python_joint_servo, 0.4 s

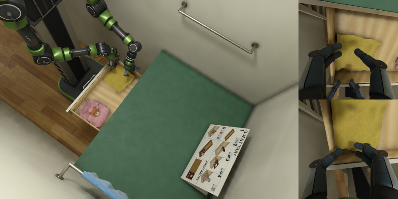R joints -51 -8 87 18 -45 130, 330 80 799, 22 -8 -97, -4 -100 7, 30, tips 0 -24 146, 12 23 147, -12 23 147. L joints -9 1 78 45 -74 84, 459 76 800, 7 -7 -99, -3 -100 7, 30, tips 0 24 146, 12 -23 147, -12 -23 147. Torso joints 755. Base. Camera 839 -500 2170, -10 33 -94, 85 52 9
right.servo_j([-0.898, -0.137, 1.526, 0.306, -0.784, 2.266])
right.gripper.move(0.030)
right.move_thumb(0.000, -0.024, 0.146)
right.move_index(0.012, 0.023, 0.147)
right.move_middle(-0.012, 0.023, 0.147)
left.servo_j([-0.158, 0.010, 1.360, 0.793, -1.286, 1.468])
left.gripper.move(0.030)
left.move_thumb(0.000, 0.024, 0.146)
left.move_index(0.012, -0.023, 0.147)
left.move_middle(-0.012, -0.023, 0.147)
torso.move(0.755)
base.move(0.000, 0.000, 0.000)

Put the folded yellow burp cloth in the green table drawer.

right.servo_j([-0.884, -0.176, 1.675, 0.287, -0.895, 2.292])
left.servo_j([-0.178, -0.010, 1.494, 0.772, -1.354, 1.567])
